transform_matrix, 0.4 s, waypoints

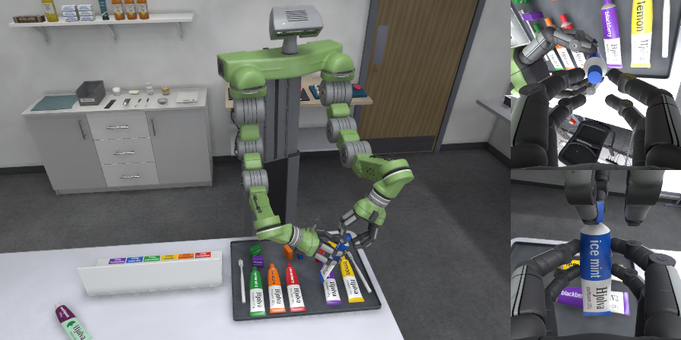R 605 -121 154, 32 83 -45, 95 -30 13, 29, tips 18 -23 145, 18 23 146, -18 25 146, -18 -26 146. L 625 -96 209, -5 -47 -88, 53 74 -42, 26, tips 18 21 146, 18 -21 146, -18 -20 146, -18 21 146. Base. Camera 1247 -691 1005, -77 34 -55, 41 91 -1
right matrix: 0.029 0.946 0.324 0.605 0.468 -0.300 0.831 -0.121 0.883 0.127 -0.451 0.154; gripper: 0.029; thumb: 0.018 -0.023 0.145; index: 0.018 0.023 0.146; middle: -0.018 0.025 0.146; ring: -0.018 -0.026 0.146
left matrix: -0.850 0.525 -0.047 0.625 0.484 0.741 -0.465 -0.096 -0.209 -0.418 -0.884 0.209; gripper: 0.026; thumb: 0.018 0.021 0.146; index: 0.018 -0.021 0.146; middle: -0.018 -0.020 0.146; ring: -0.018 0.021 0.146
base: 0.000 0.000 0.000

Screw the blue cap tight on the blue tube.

right matrix: 0.034 0.942 0.333 0.604 0.470 -0.309 0.826 -0.121 0.882 0.129 -0.454 0.154; gripper: 0.015; thumb: 0.018 -0.012 0.142; index: 0.018 0.008 0.141; middle: -0.018 0.007 0.141; ring: -0.018 -0.009 0.140
left matrix: -0.940 -0.336 -0.053 0.625 -0.274 0.841 -0.466 -0.083 0.201 -0.424 -0.883 0.201
